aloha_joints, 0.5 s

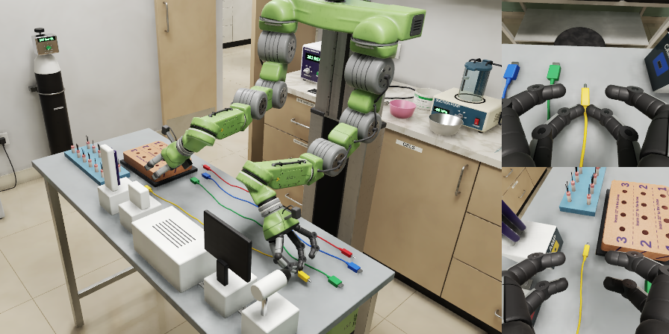R joints -23 14 69 17 87 129 -48, 605 -171 107, 17 -70 -69, -97 -24 0, 44, tips 18 -30 131, 18 30 131, -18 30 131, -18 -30 131. L joints 2 3 53 48 91 123 -54, 552 394 49, -1 72 -70, 100 2 0, 44, tips 18 30 130, 18 -30 130, -18 -8 144, -18 9 144. Torso joints 669. Base. Camera 1254 960 799, -60 -65 -47, -75 66 3
[0.033, 0.049, 0.933, 0.844, 1.581, 2.150, -0.940, 0.35, 0.018, 0.030, 0.130, 0.018, -0.030, 0.130, -0.018, -0.008, 0.144, -0.018, 0.009, 0.144, -0.398, 0.248, 1.197, 0.295, 1.512, 2.256, -0.831, 0.35, 0.018, -0.030, 0.131, 0.018, 0.030, 0.131, -0.018, 0.030, 0.131, -0.018, -0.030, 0.131, 0.669, 0.000, 0.000, 0.000]

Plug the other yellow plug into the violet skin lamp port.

[0.131, -0.045, 0.974, 0.933, 1.631, 2.084, -0.995, 0.35, 0.018, 0.030, 0.130, 0.018, -0.030, 0.130, -0.018, 0.013, 0.132, -0.018, -0.012, 0.132, -0.450, 0.272, 1.138, 0.296, 1.515, 2.257, -0.774, 0.35, 0.018, -0.030, 0.131, 0.018, 0.030, 0.130, -0.018, 0.030, 0.130, -0.018, -0.030, 0.130, 0.669, 0.000, 0.000, 0.000]
